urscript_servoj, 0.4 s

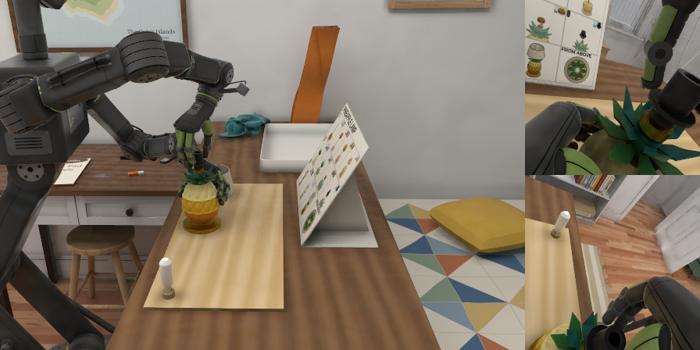R joints 113 17 -116 86 -55 108 16, 423 -110 207, 0 1 -100, -72 -70 -1, 35, tips 15 22 124, 24 72 125, 6 72 125, -10 40 66, -22 40 59. L joints 30 18 -52 104 47 -41 61, 427 -105 97, -23 -85 -47, -97 26 1, 91, tips 16 9 124, 22 -95 126, 5 -98 126, -12 -97 122, -28 -93 107. Torso joints 465. Base. Camera 458 -1341 650, 10 92 -38, 99 -11 -1
servoj([1.9701, 0.2973, -2.0308, 1.5010, -0.9642, 1.8778, 0.2768]) # right
rq_move(162) # right
set_thumb([0.015, 0.022, 0.124]) # right
set_index([0.024, 0.072, 0.125]) # right
set_middle([0.006, 0.072, 0.125]) # right
set_ring([-0.010, 0.040, 0.066]) # right
set_little([-0.022, 0.040, 0.059]) # right
servoj([0.5255, 0.3109, -0.9000, 1.8110, 0.8133, -0.7214, 1.0592]) # left
rq_move(14) # left
set_thumb([0.016, 0.009, 0.124]) # left
set_index([0.022, -0.095, 0.126]) # left
set_middle([0.005, -0.098, 0.126]) # left
set_ring([-0.012, -0.097, 0.122]) # left
set_little([-0.028, -0.093, 0.107]) # left
set_torso([0.465])
set_base([0.000, 0.000, 0.0000])

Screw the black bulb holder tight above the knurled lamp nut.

servoj([2.0884, 0.3177, -2.0515, 1.8579, -1.3645, 1.7534, -0.3259]) # right
set_middle([0.006, 0.071, 0.125]) # right
set_ring([-0.010, 0.040, 0.065]) # right
set_little([-0.022, 0.039, 0.059]) # right
servoj([0.5208, 0.3091, -0.9003, 1.8081, 0.8050, -0.7143, 1.0564]) # left
rq_move(53) # left
set_thumb([0.012, -0.019, 0.128]) # left
set_index([0.020, -0.074, 0.126]) # left
set_middle([0.004, -0.088, 0.126]) # left
set_ring([-0.011, -0.094, 0.123]) # left
set_little([-0.028, -0.093, 0.108]) # left
set_torso([0.464])
set_base([0.000, 0.000, 0.0004])
